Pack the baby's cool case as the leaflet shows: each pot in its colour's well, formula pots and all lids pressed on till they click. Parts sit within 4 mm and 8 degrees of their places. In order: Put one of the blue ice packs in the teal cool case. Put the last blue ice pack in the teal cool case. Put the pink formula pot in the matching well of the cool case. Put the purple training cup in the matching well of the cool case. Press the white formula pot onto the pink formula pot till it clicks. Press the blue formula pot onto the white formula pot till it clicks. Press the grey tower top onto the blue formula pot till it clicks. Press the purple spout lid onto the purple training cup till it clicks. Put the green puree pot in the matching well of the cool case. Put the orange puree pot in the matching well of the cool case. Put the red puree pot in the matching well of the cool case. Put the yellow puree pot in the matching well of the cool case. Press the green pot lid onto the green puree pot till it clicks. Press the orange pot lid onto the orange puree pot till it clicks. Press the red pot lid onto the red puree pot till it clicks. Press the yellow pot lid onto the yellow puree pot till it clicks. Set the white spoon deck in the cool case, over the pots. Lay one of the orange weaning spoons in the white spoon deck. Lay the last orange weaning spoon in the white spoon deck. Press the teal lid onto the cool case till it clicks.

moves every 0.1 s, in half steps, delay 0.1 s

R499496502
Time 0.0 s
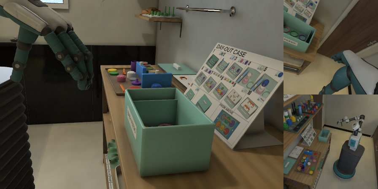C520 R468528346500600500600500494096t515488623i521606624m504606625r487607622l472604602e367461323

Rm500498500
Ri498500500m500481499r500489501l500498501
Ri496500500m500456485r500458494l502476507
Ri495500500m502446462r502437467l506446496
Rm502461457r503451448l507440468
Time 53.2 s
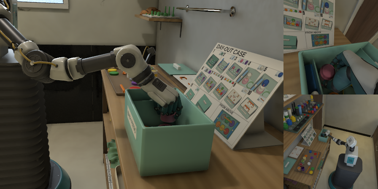C520 R529582432517594530586500449028t514517624i515575625m507545563r490543556l478542551e423551451

R497536503
R496526501
R496512501
hold
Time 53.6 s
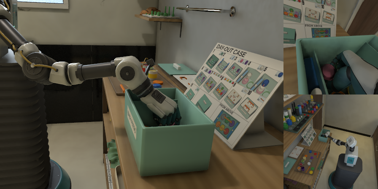C520 R529590432517594530586500449028t514517624i515575625m507545563r490543556l478542551e422553453

hold
hold
hold
R498494501
hold
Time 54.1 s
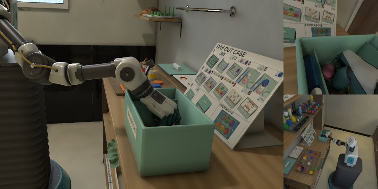C520 R529590432518594529586500449028t514517624i515575625m507545563r490543556l478542551e422553453

hold
hold
Rt501509499i501491499
R496496501t499500500i500499500
Rt500498500i500502500
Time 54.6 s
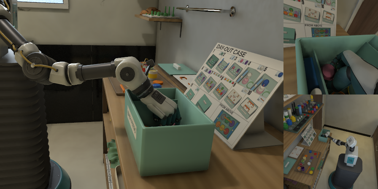C520 R529590432517594530586500449029t514516624i515575625m507545563r490543556l478542551e422553453

Rt500496500i500504500
Rt500495500i500507500m500499503r500499502l500499501
Rm500499506r501496504l501497503
Rt500498500i500503500m500500506r500499505l501498505
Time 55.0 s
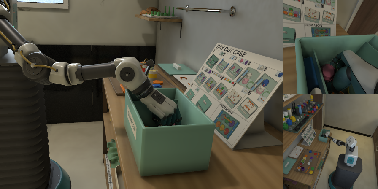C520 R529590432518594530586500449037t514511624i515581625m507544565r490542557l478541552e422553453

Rt501500500m500500506r500499503
Rm500499505r500501504l500500502
Rm500499504r500501503l500500502
Rr500501503
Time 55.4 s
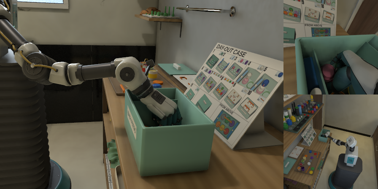C520 R529590432517594529586500449038t515510624i515583625m507544572r490541562l478539556e422553453

Rr500500502l500500502
hold
R496476501r500499501l501500502
R496444501r500499501
R498412501
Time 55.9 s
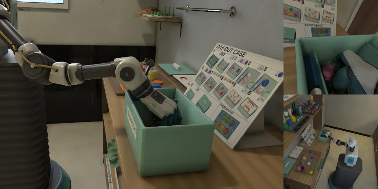C520 R529589432517594530586500449037t515510624i515583625m507543574r490541565l478539559e422553453

R498394501r500499501
R498386507500498500500
R495388514498496501500
R492410525492490500500
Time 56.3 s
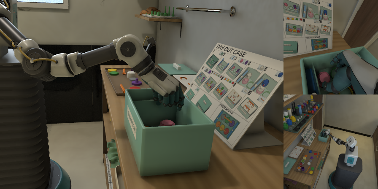C520 R529570432518594529586500449037t515511624i515583625m507543574r490540566l479539560e424548450

R490444538485480500500
R489476551480470501500t500499500i500501500
R490492555477468500500
R489498559475468501500
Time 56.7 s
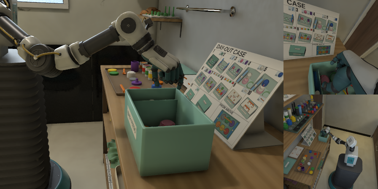C520 R528557439514596522592496461038t515510624i515583625m507543574r490540566l479539560e426546452

R487502560477468500500
R487502560477468500500t500499500
R487506560477468500500
R487510560477468500500i500501500
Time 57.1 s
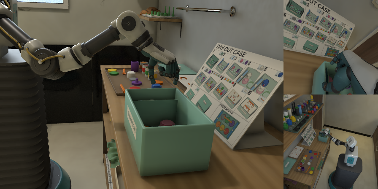C520 R526558450510599508598491485039t515510624i515584625m507543574r490540566l479539560e427550458

R487512560477468500500
R487514560477468500500t500499500
R488516561477468500500
R485520560477470500500t500499500i500501500
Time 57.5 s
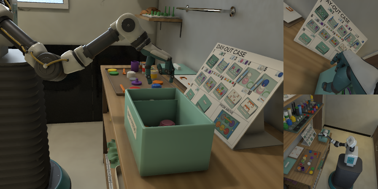C520 R524561462510599494599491509040t515509624i515585625m507543574r490540566l479539560e426555466

R485522560475470501500
R487524558475470501500t500499500
R487524558477468500500
R487522551480472501500
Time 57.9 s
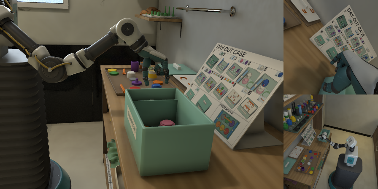C520 R522566472512597481595494529041t515508624i515585625m507543574r490540566l479539560e425559476

R489520542484478500500
R493512527490486501500
R495504512
R497498503500498500500
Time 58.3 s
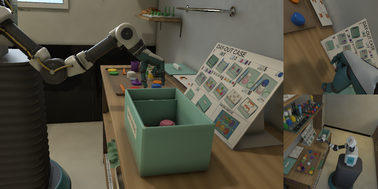C520 R520571482516594470588500547041t515508624i515585625m507543574r490540566l479539560e423562483

hold
hold
B500500502
B500501510
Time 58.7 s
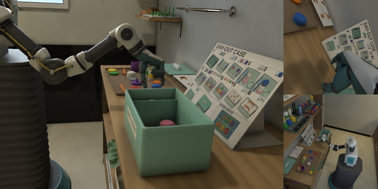C520 R520571482516594470588500548041t515508624i515585625m507543574r490540566l479539560e423562483

B501502522
B502504534
B502505545
B502506555
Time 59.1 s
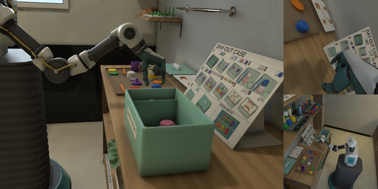C520 R523571493518594471585500553041t515508624i515585625m507543574r490540566l479539560e425562489

B502506563
B502507569
B503507576
B503508579
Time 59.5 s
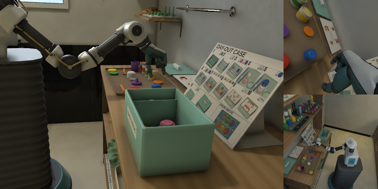C520 R526571528523594475574500567041t515508624i515585625m507543574r490540566l479539560e431562507

R499496502 B503508581
B503508580
B503508578
B502508574
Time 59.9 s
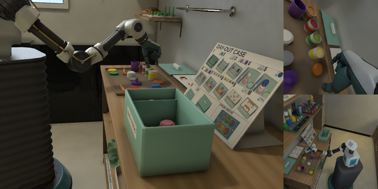C520 R522571574528594481556500583041t515508624i515585625m507543574r490540566l479539560e434562531

B502507570
B502506562
B502506554
B502505543
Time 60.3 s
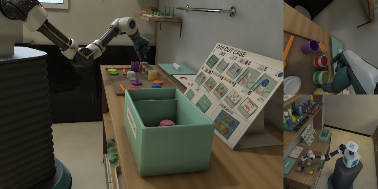C520 R509571613531594487538500593042t515508624i515585625m507543574r490540566l479539560e432562553

B502503532
B501502521
B500501510
hold
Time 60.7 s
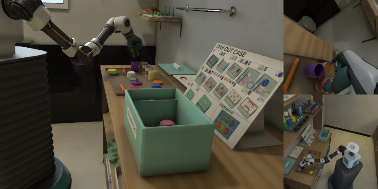C520 R499571631533594490528500596042t515508624i515585625m507543574r490540566l479539560e429562563

hold
hold
hold
hold
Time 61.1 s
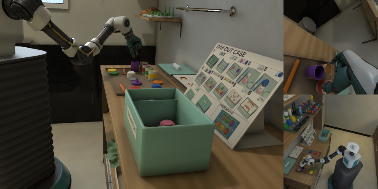C520 R499571632533594490528500596042t515508624i515585625m507543574r490540566l479539560e429562564

R496518501
R496540501
R498548501
R498540501
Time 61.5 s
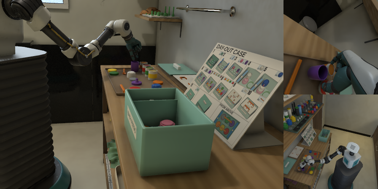C520 R499577632533594490528500596042t515508624i515585625m507543574r490540566l479539560e428564563

R498530499
R498522499
R498512499
hold
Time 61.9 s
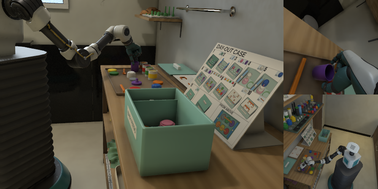C520 R499584632533594490528500596042t515508624i515585625m507543574r490540566l479539560e426566561

hold
Rt500505500i501494500
Rt500512500i501488500
Ri500488500
Rt500510500
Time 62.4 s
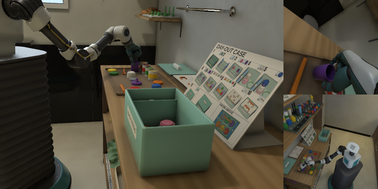C520 R499584632533594490528500596033t515513624i515579625m507543574r490540566l479539560e426566561

Rt500501500i500497500
Rt501507499i502490498m500500498r500501498l500500498
Rt501513498i502483497m500500497r500500497
Rt501516497i502483496m500500497r500500497l501500497
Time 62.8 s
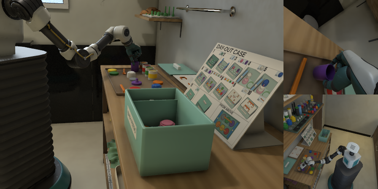C520 R499584632533594490528500596029t515515625i515576626m507543573r490540566l479539559e426566561

Rt501519496i502482496m500500497r500500497
Rm500500497r500500497l501500497
Rm500500497r500500497
Rt501518497m500500497r500500497l500500498
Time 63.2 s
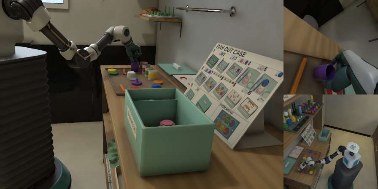C520 R499584632533594490528500596028t515516624i516574625m507544569r490540562l480539556e426566561

Rm500500497r500500497l500500498
R498494499
R498482499m500500497r499501498l500501498
R498464501
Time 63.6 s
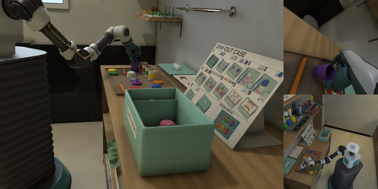C520 R499584632533594490528500596028t515516624i516574625m507544565r491540558l479539553e426566561

R498442501
R498422499m500502499r500501499l500501499
R499404498
R505396495500498500500
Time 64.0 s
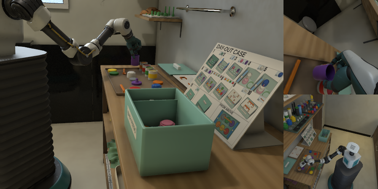C520 R499571632533594491528500596028t515516624i516574625m507545563r490541557l478541551e429563563

R522404483500490500500r500502499l500501500
R545420467500482500500
R568444452500474500500
R580460445500470500500
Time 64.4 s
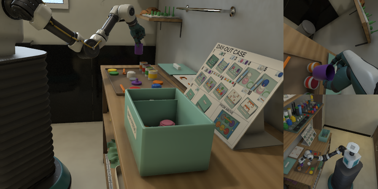C520 R506554628534594493519500598029t515516624i516574625m507546563r490543556l478542551e438554564

R583468442500468500500
R580468445500470500500
R562474456500476500500
R545480467502482499500
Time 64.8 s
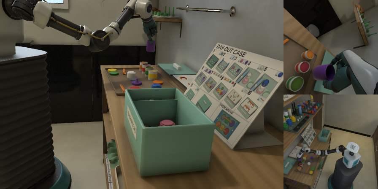C520 R521549617534594500500501600029t515516624i516574625m507546563r490543556l478542551e452542554

R522488482502490499500
R506492492
hold
hold
hold
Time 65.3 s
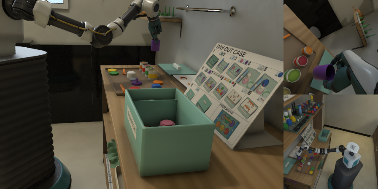C520 R528546613534594503491500600029t515516624i516574625m507546563r490543556l478542551e456536552

hold
hold
R496498499
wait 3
B499499498
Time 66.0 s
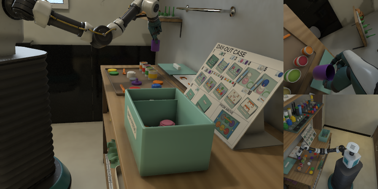C520 R528547613534594503491500600029t515516624i516574625m507546563r490543556l478542551e456537552

B497495490
B495489478
B492482466
B488477455
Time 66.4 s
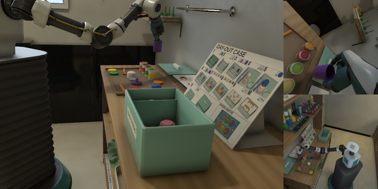C520 R532546603534594501496500600029t515516624i516574625m507546563r490543556l478542551e458537546

B485472445
B482468437
B480465430
B479462424
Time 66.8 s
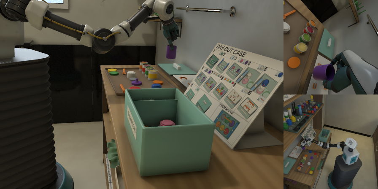C520 R547547557534594496512500599029t515516624i516574625m507546563r490543556l478542551e463537517

B478461422
B477459419
B477459418
B478461422
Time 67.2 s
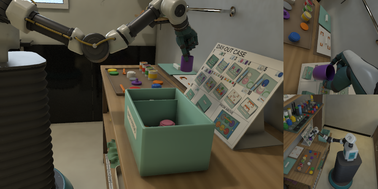C520 R554547492532594488535500594029t515516624i516574625m507546563r490543556l478542551e464537473

B479463425
B481466432
B483469438
B485473446
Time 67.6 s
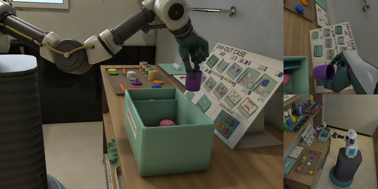C520 R547547433529594482554500584029t515516624i516574625m507546563r490543556l478542551e454537432

B488478457
B492484468
B495490480
R500496506 B498496491
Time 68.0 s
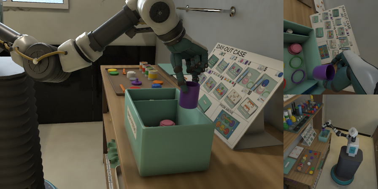C520 R538547403527594479563499578029t515516624i516574625m507546563r490543556l478542551e444537409

hold
R498496501498500501500
hold
R495496497
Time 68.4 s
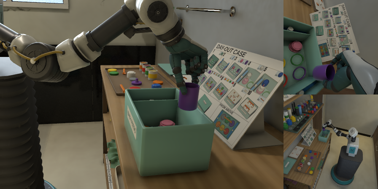C520 R538547399526594478564500577029t515516624i516574625m507546563r490543556l478542551e443536407

hold
hold
hold
R495524504
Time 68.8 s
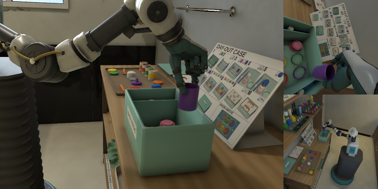C520 R537547399526594478564500577029t515516624i516574625m507546563r490543556l478542551e443536406

R493556506501498502500
R495584504
R497590503
R496594501
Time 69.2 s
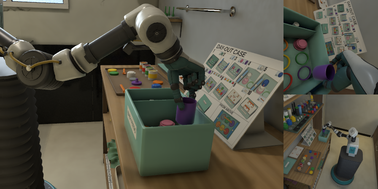C520 R537557400525594478563501577029t515516624i516574625m507546563r490543556l478542551e441541406

R496588501
R496568501
R497550503
R499534502
